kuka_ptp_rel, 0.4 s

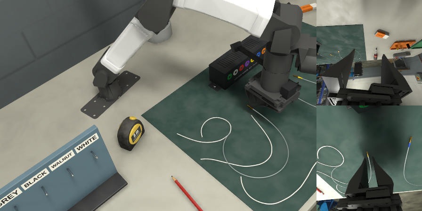R joints 19 43 66 73 90 33, 437 -147 29, -4 -1 -100, 24 97 -2, 18. L joints 5 -24 129 42 91 -19, 322 297 111, 54 -2 -84, 34 92 20, 75. Camera 672 -683 641, -51 47 -72, 77 62 -15

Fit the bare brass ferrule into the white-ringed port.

R: PTP_REL {A1 -1.15, A2 0.76, A3 -0.03, A4 -0.62, A5 -1.06, A6 -0.55}
